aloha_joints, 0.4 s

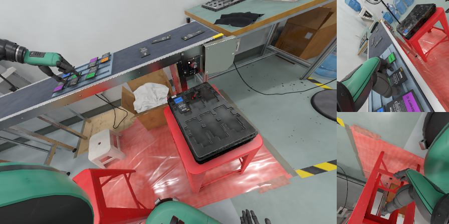R joints -23 15 -10 96 -25 19 -152, 315 -164 330, 92 38 10, 5 14 -99, 96, tips 15 -12 123, 21 106 124, 4 106 125, -13 107 122, -28 104 102. L joints -17 90 69 50 113 -97 -87, 472 675 781, 12 10 -99, -65 76 0, 34, tips 15 -13 124, 15 -80 125, 6 -43 74, -10 -41 66, -21 -39 59. Torso joints 8. Base. Head 28 26. Camera 295 40 982, 47 42 -78, 41 -88 -24
[-0.292, 1.576, 1.206, 0.865, 1.973, -1.701, -1.514, 0.35, 0.015, -0.013, 0.124, 0.015, -0.080, 0.125, 0.006, -0.043, 0.074, -0.010, -0.041, 0.066, -0.021, -0.039, 0.059, -0.405, 0.269, -0.172, 1.679, -0.440, 0.333, -2.659, 1.00, 0.015, -0.012, 0.123, 0.021, 0.106, 0.124, 0.004, 0.106, 0.125, -0.013, 0.107, 0.122, -0.028, 0.104, 0.102, 0.008, 0.000, 0.000, 0.000, 0.489, 0.452]

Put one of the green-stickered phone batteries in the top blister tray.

[-0.301, 1.561, 1.190, 0.881, 1.986, -1.678, -1.521, 0.35, 0.015, -0.013, 0.124, 0.015, -0.080, 0.125, 0.006, -0.043, 0.073, -0.010, -0.041, 0.066, -0.022, -0.039, 0.058, -0.405, 0.269, -0.172, 1.679, -0.440, 0.333, -2.659, 1.00, 0.015, -0.012, 0.123, 0.021, 0.106, 0.124, 0.004, 0.106, 0.125, -0.013, 0.107, 0.122, -0.028, 0.104, 0.102, 0.008, 0.000, 0.000, 0.000, 0.489, 0.452]
